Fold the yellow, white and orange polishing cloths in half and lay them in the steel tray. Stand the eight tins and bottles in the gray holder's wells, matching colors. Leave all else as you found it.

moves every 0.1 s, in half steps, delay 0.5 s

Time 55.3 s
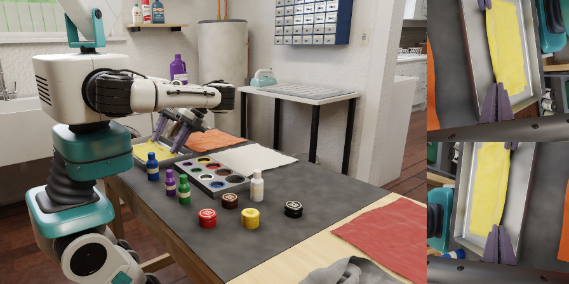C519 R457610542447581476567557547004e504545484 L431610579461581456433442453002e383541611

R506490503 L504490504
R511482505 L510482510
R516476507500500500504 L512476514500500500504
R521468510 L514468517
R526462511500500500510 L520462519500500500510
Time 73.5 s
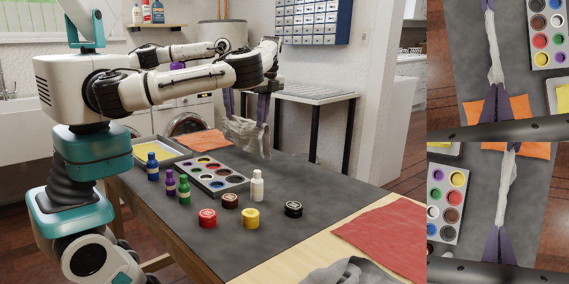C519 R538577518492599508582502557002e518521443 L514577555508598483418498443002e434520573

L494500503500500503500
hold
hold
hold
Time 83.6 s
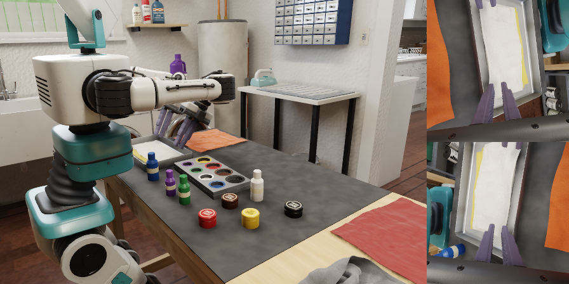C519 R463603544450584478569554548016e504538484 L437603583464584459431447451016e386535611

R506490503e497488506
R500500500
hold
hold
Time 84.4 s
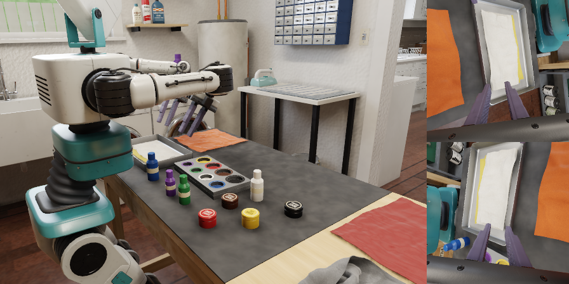C519 R469592547450584478569554548032e503532487 L441592588464584459430447452031e391529609

R549500544517502483500 L553500537512500481500
R549500544517502483503 L552502539512500481512
R549502544517502483500 L552502539512500481500
R547504543515502484500 L552504539514500483500
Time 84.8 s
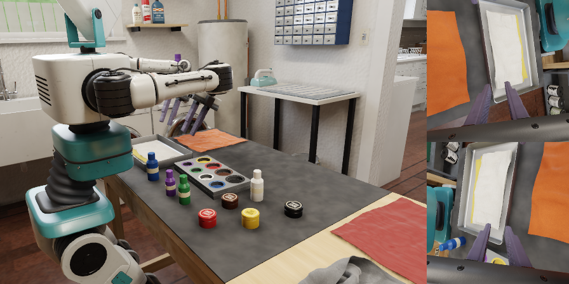C519 R473592550454587481571549550035e502531487 L445592591468587462428451450031e392529609

R549506544515502484500 L552506539515500481500
R550510546515502481500 L553512540515500481500
R550520546515500481500 L555522541514500483500
R550530546515500484500 L553530540514500483500
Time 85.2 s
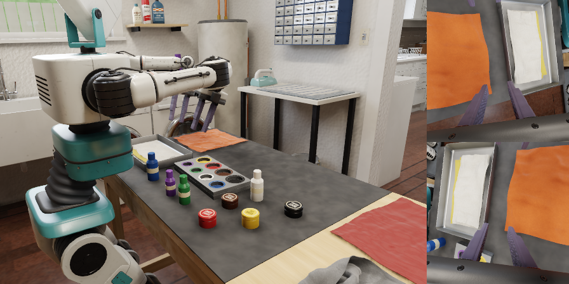C519 R483592560465593493577533554043e500529490 L456592599480593470423466446043e395527607

R545536540514500486500 L546536536514500483500
R536540532514500486500 L537542530512500484500
R524550524510500490500 L527550521508500489500
R516558515506500494500 L516556512
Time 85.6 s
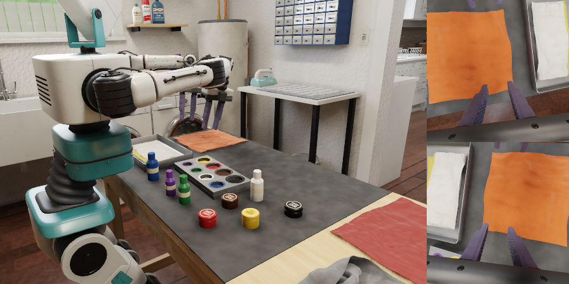C519 R494594570477597504581517556043e497528493 L468594608493598481419483444043e399527606

R507550507 L507550507
R501534501 L501534504501500499500
R500516500 L500516500
L499506499
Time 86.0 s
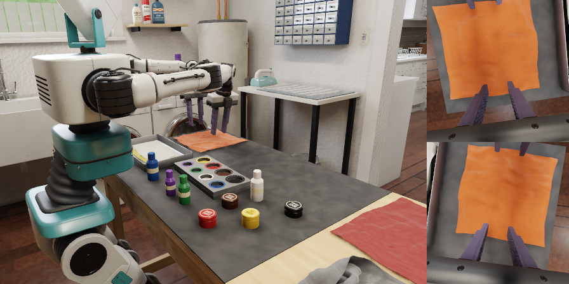C519 R503602578487598514582502557043e495531496 L477603616504599490418498443043e402530605

hold
hold
R500500500
R500502500 L500500500
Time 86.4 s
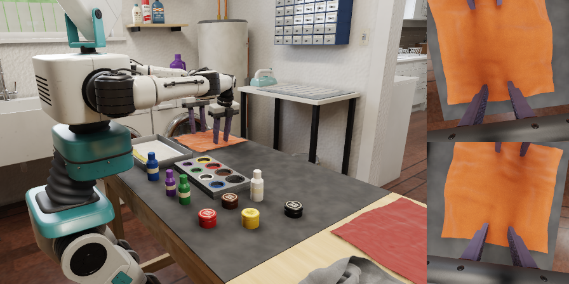C519 R505612580489598515582500557043e493537497 L479612617506599491418499443043e403536604

R500504500 L500502500
R500506500 L500504500
L500504500
R499502501 L500504500
R499502501
R499504501 L501504499
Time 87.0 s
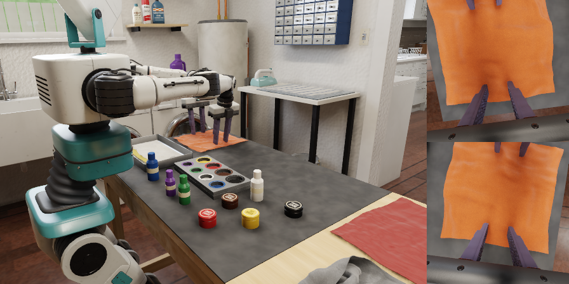C519 R505612580489598516582500557043e493538497 L479612617506599491418500443043e403536604

R500506500
R500506500 L500504500
R500506500
R499506501 L500502500
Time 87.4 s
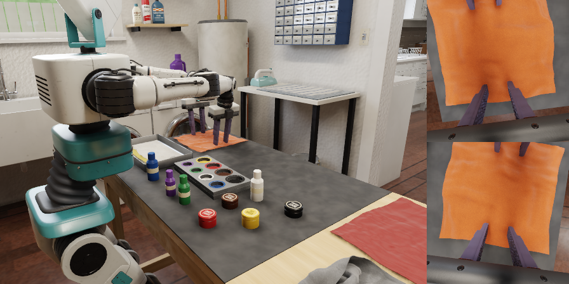C519 R505613580489598516582500557043e493538497 L479613617506599491418500443043e403536604

R499506501 L500504500
hold
R499508501500500500492 L500504500500500500494
hold
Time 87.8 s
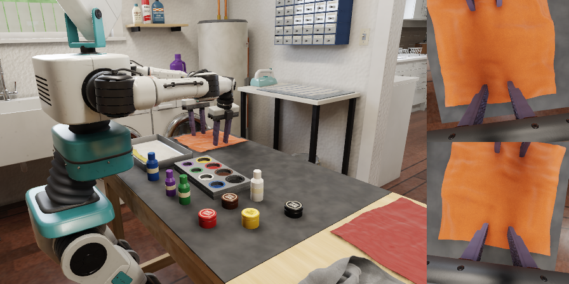C519 R504614580489598516582500557043e492539497 L479614617506599491418500443043e403537604

L500506500500500500491
R499506501
L500508500
L500508500499500501503
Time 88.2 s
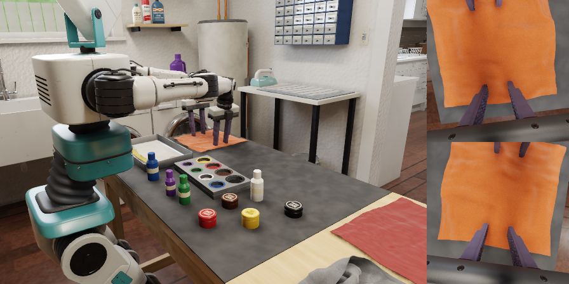C519 R504614580489598515582500557043e492539498 L479614617506599491418500443043e403537604

R501508501500500500495 L500508500499500501495
hold
hold
hold
R501508501500500500492 L500508500500502500493
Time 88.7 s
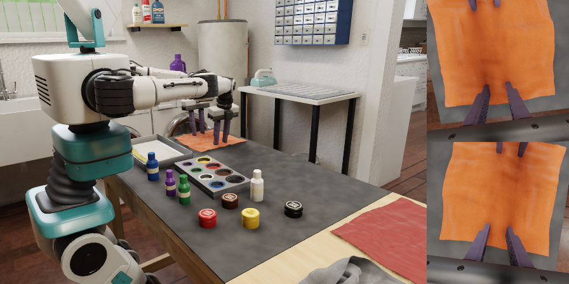C519 R504614580489598515582500557035e492539498 L479615617506599492418500443035e403537604

hold
R500506500500500500494 L500508500499500501493
hold
R501508501500500500492 L500510500500500500493
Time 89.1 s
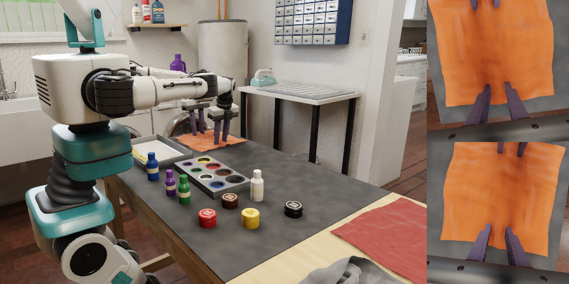C519 R504614580489598515582500557031e492539498 L479615617506599491418500443030e403537604

hold
hold
hold
R500510500500500500495 L497508500499500501494
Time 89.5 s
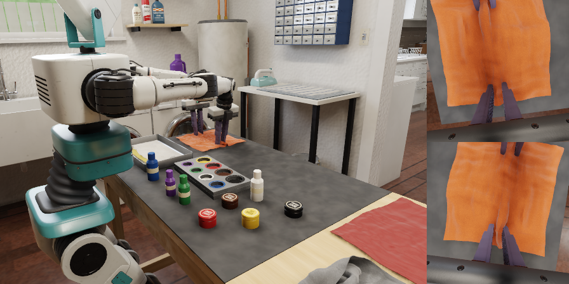C519 R504614580489598515582500557018e492539498 L479615617506599491418500443018e403537604

R500510500500500500495 L497510500499500501494
hold
R501508499
hold
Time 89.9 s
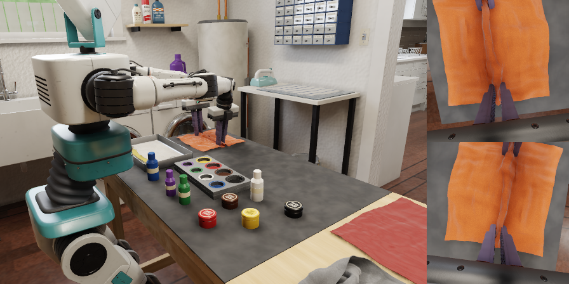C519 R504614580490598515582500557011e492539498 L479615617506599492418500443011e403537604

hold
L497510500
R501510499
hold
hold
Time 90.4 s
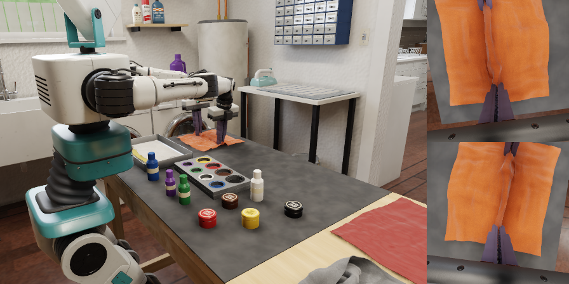C519 R504614580490598516582499557003e492539498 L479615617506599492418500443002e403537604

R501508499
hold
L497512500
hold
L497510500
hold
R501510499
hold
hold
R501508499
L497512500
hold
L497510500
hold
R501510499
hold
R501508499
hold
L497512500
hold
L497510500
R501510499
hold
hold
R501508499
L497512500
hold
hold
L497510500
R501510499
hold
hold
R501508499
hold
L497512500
hold
L497510500
R501510499
hold
hold
R501508499
L497512500
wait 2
R501500499 L497502500
R500488497 L497490500
R499472499499502501495 L499472499
R500458500 L501458499
R499456501 L499456499
R500458500 L500456500
R500456500 L499456499
R499456499 L500454497
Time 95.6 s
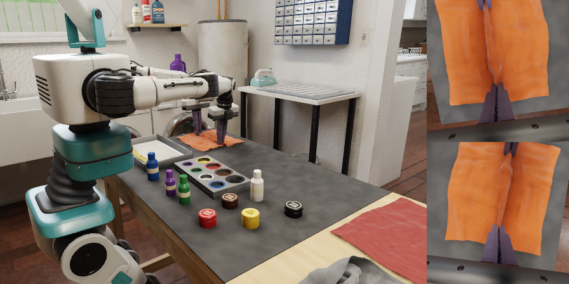C519 R504613580489598515582500557002e492538497 L479614617505599491418500443002e403537604

R497454497 L497454497
R497454497 L497454497
R497454497 L497456497
R497458494 L497458497
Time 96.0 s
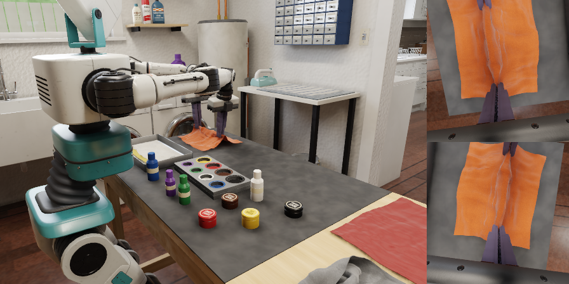C519 R504604580489598515582500557002e493533497 L479604617506599491418500443002e402532605

R496460493 L496460493499500501500
R493462493499500501500 L493462493
R487466490497500503500 L490466490499500501500
R484468488497500503500 L484466488499500504500
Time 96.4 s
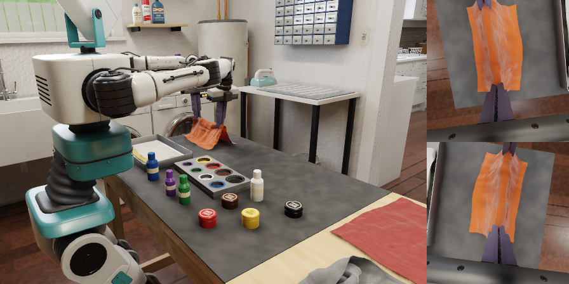C519 R504594580489598515583500556002e493528496 L478594616506599491418500443002e401528605

R478468482497500503500 L478468482497500506500
R474470478496500504500 L473470479496500504500
R468472475496500504500 L468472475496500504500
R466474475496500504500 L467474474
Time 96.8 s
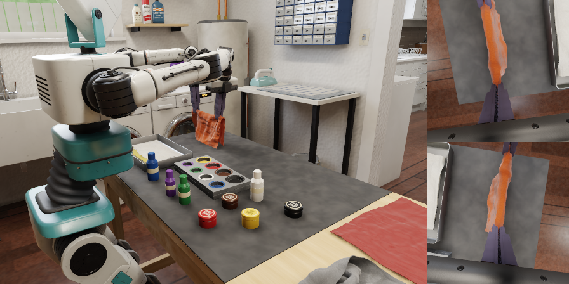C519 R503584578489598515583501556002e494523495 L477585615505599491418499443002e401524605

R473480476 L471480478499500504500
R480486483497500503500 L480488483
R489494492 L491496492
L497498500499500501500
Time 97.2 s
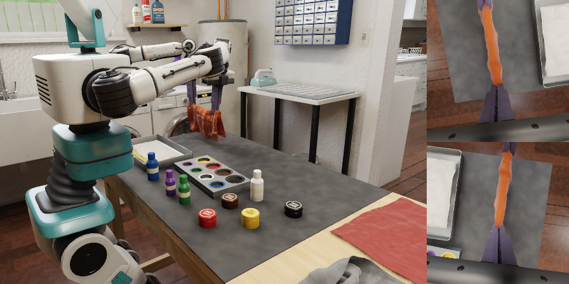C519 R498577575487598513582504556002e496519492 L473577611502599489418496443002e398520605

hold
L501500499
hold
hold
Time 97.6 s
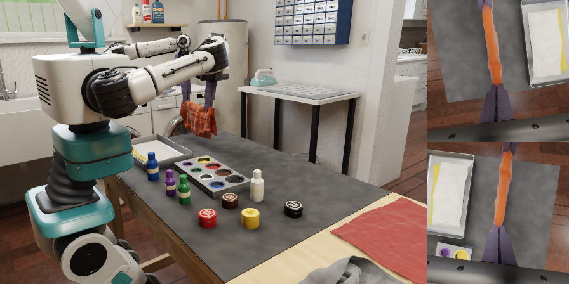C519 R492573570485598510582507556002e499516488 L467573606500599488418493443002e393519607

hold
hold
hold
hold
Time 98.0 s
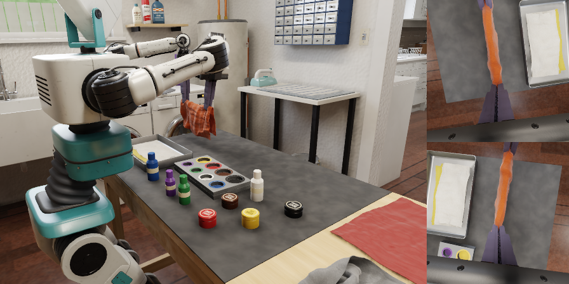C519 R492572569484598510582507556002e499516488 L467573606500599487418492443002e393518607

hold
hold
hold
hold
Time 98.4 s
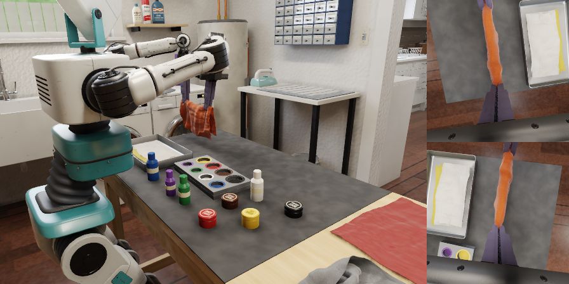C519 R492572569484598510582507556002e499516488 L467573606500599487418492443002e393518607

hold
R490498493499500501500 L490498493499500501500
R479494485497500503500 L477494483497500503500
R467490474494500503500 L464490474494500503500
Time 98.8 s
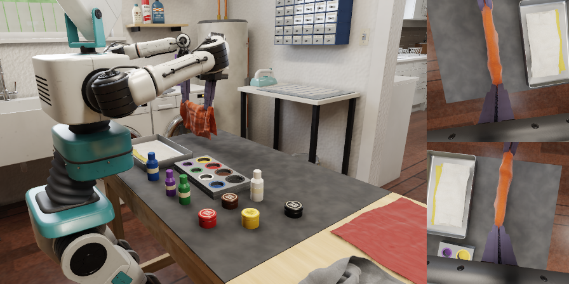C519 R492572569484598510582507556002e499516488 L467573606500599487418492443002e393518607

R457488467493498504500 L457488467493500504500
R453490466492498506500 L453488466494500506500
R453492466492500506500 L454490464494500506500e466492506
R453494466492500506500 L454494464494500506500
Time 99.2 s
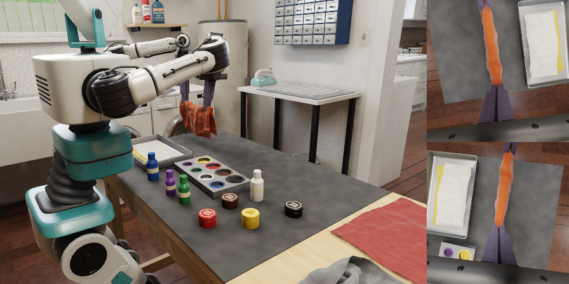C519 R490572568484598509582508556002e499516488 L465572605499599487418491443002e393518607

R454494464492498506500 L453494466493500507500
R454496464492498506500 L453496466492500506500
R451498464492500506500 L453498466492500506500
R451498464492500506500 L453498466493500507500
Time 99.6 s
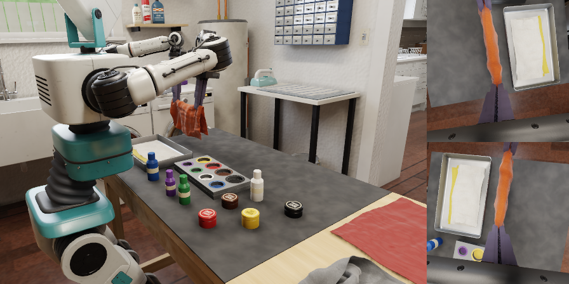C519 R481570561481598504581513556002e501514485 L456570597496598483418487444002e386518609

R453500466493500507500e504494490 L451500464495500509500
R453502466493500510500 L451502464493500510500
R450502463493500510500 L451502464493500510500
R448506464493500510500 L448504464493500510500
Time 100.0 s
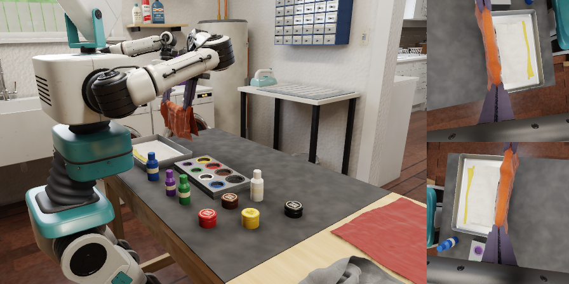C519 R470569553477597499581520556002e503513482 L445569589492597478419481444002e378518610

R448508464493500510500 L448508464493500510500e472500501
R450508466493500510500 L450510466493500510500
R453508466493500510500 L453510466493500510500
R454512467493498510500 L454510467492500509500
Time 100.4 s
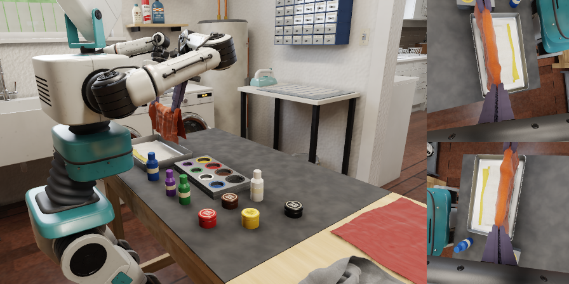C519 R460569545472596494579527555002e504513480 L434569581486595473421473445002e372519611

R457514470495500509500 L457514470493500507500
R460522472496500507500 L460522472496500507500
R464530477497500506500 L464530477497500506500
R474530484 L474530484
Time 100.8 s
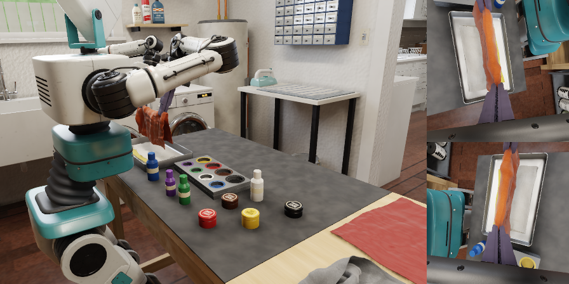C519 R448571537465593489577535553002e506514478 L423571573479593469423465447002e366520611

R483524489499500501500 L483524489499500501500
R491514495 L491514495
hold
L500500500
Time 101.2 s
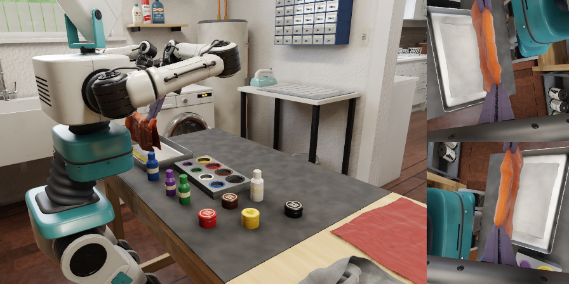C519 R439575530460591485575541552002e507518477 L414575566475590465425459448002e360523611

hold
hold
hold
hold
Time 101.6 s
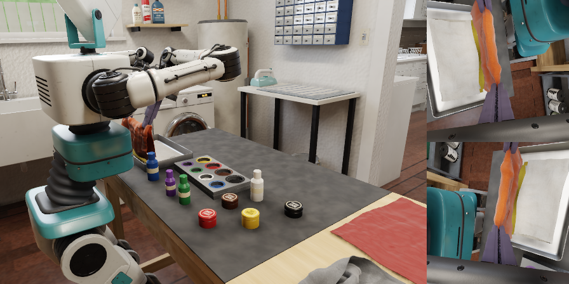C519 R436579528459590485574542552002e507520478 L411579564474590465425458448002e357525611

hold
hold
hold
R503508500 L503506503
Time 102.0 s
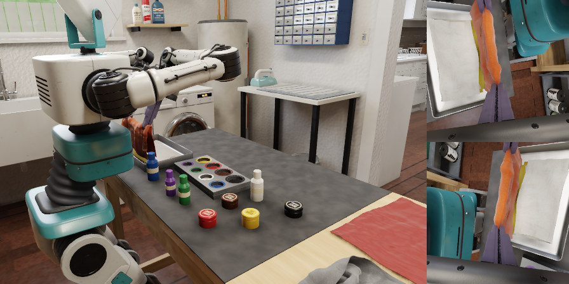C519 R436579528459590485574542552002e507520478 L411579564474590465425458448002e357526611

R504516501 L506514503
R509520505 L510520507499502501500
R513522510 L514522511
R519524512499500501500 L519522512
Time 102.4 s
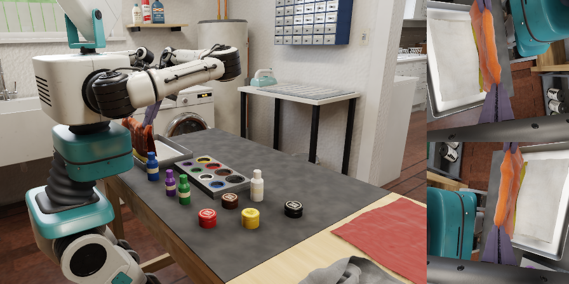C519 R436579528459590485575542552002e507520478 L411579564474590465425458448002e357525611

R520522514 L520522514500500503500
R520520514499500501500e500510503 L520520514
R520520514499500501500e499508504 L520522514499500501500
R519522512499500504500e500512503 L519522512499500501500
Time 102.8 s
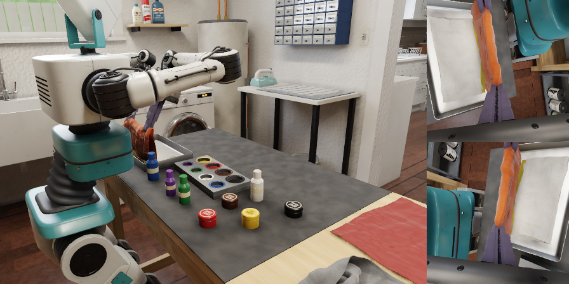C519 R437583529459590485574542552002e508522478 L412583565473589464425457449002e358526612

R519522512e500514503 L519522512499500501500
R519522512499500501500e500518503 L519522512499500501500
R519522512499500501500e499516504 L519522512499500501500
R520522514499500501500 L519522512499498501500e520502500
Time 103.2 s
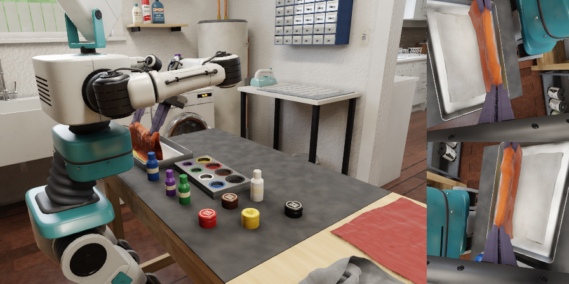C519 R442587532458589484574544551002e508525478 L417587568471589464426456450002e363528612

R519522512497500503500 L519522512499498504500
R519522512499500504500 L519522512499500504500
R519522512499500504500 L519522512
R519522512497500503500 L519522512499500501500
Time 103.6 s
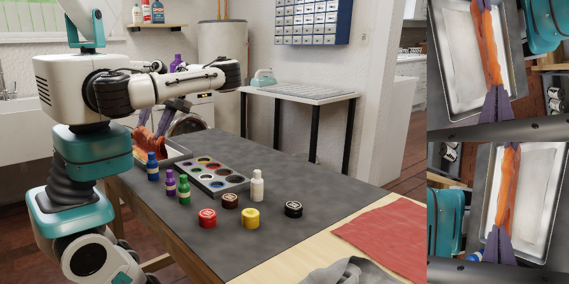C519 R446592535456588482573546551002e508528479 L421592571470588463427454450002e367530613

R519522512497500503500 L519522512497500503500
R519522512 L519522512497500503500
R519522512497502503500 L517522511499500504500
R517522511497500503500 L517522511499500504500
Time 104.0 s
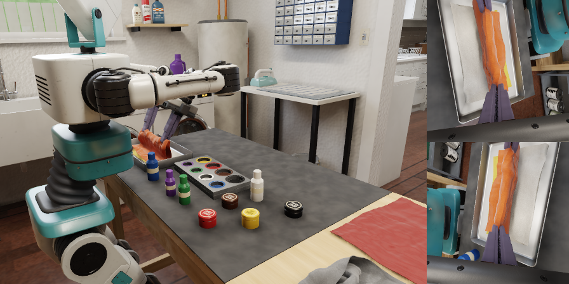C519 R450597538454587481572549550002e507532480 L425597574468586461428451451002e372531612

R517522511499500504500 L519522512497500503500
R514518511 L516518510
R510512507499500501500 L510512507500500500500
hold
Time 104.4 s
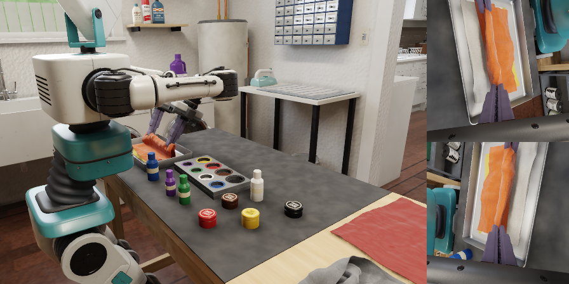C519 R454602541452585479570551549002e506535482 L429602577466585459429448452002e378533612

R501502501
L500500500500500500500
R500500500
R499498499
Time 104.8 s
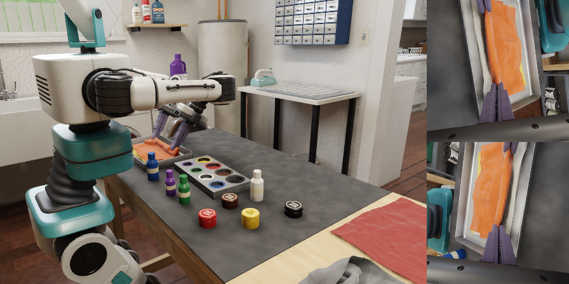C519 R458607543450584478569554548002e504539484 L433607579464583458431446453002e383536611

R494492497 L496494496
R490486493501500499500 L490486493501500499500
R483478489503500497500 L484476490503500497500
R479472485501500496500 L480472486503500497500
R479470485501500496500 L477470486503500494500
R477470486503500497500 L477470486503500494500
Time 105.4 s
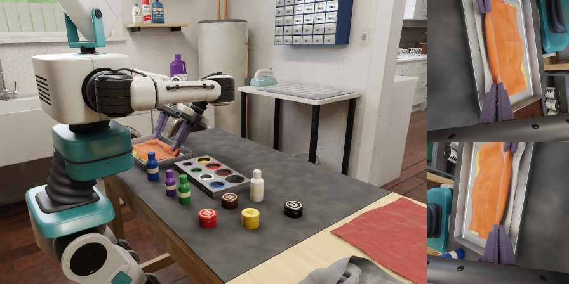C519 R458607543450584478569554548002e504540485 L433607579464583458431446453002e384536611

R477468486503500497500 L479468485503500497500
R479468485501500496500 L479468485503500497500
R479468485501500496500 L479468485501500496500
R477468486503500497500 L479468485501500496500
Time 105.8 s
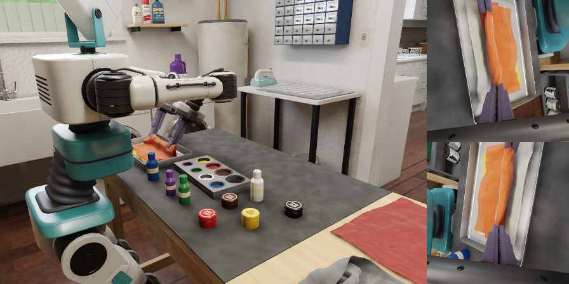C519 R455603541452585479571552549002e506536483 L430603577465585460430448452002e379534612

R480466486503500497500 L480466486e479480499
R481466485 L479466488501500499500
R479466485501500499500 L480466486503500497500
R477468486503500497500 L479468485
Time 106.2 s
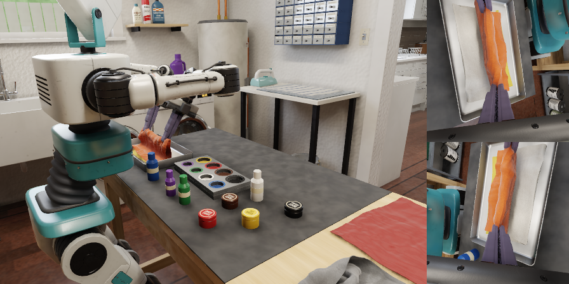C519 R450596538455587481572548550002e507531480 L425596574469587462428452450002e372531613

R476470485 L476470485501500499500
R474474484500500497500 L474474484
R471478481 L471478481
R470480479 L471480481500500500500
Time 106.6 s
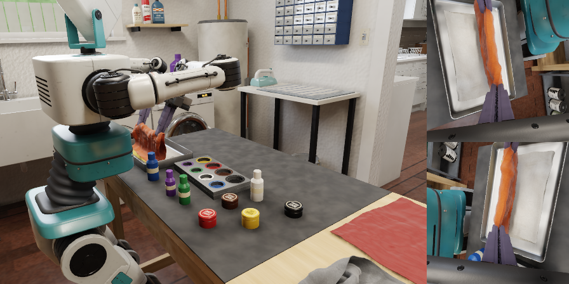C519 R445588534457589483574545551002e508527479 L420588571471589463426455449002e366527612

R474484484 L476486482
R481490488 L481490488
L490496493
R499500499
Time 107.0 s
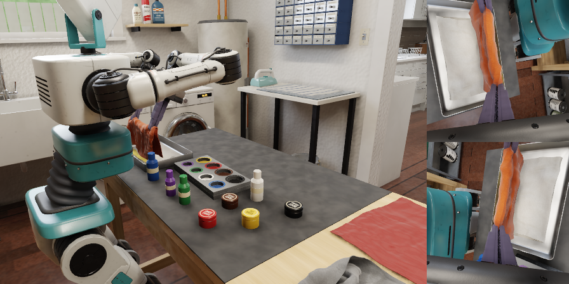C519 R440582531459590485575542551002e507522478 L415581567473590465426457449002e361525612

L500500500
hold
hold
hold
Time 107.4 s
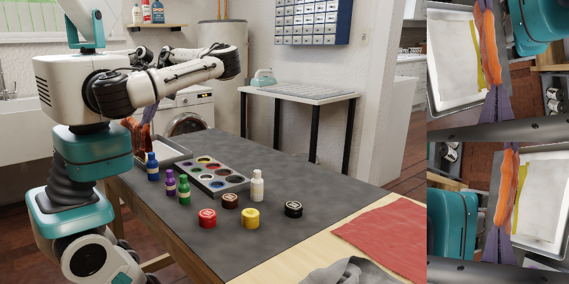C519 R434578527460590484575542551002e507519478 L409578563473590465425458448002e357525611

hold
hold
hold
hold
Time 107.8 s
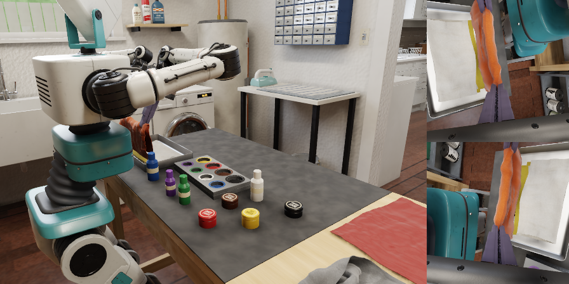C519 R434578527459590484575543551002e507519478 L409578563473590465426457449002e357525611

hold
R500506500 L501506501
R500512500 L501512501
R501518501501498501500e501502499 L501518501
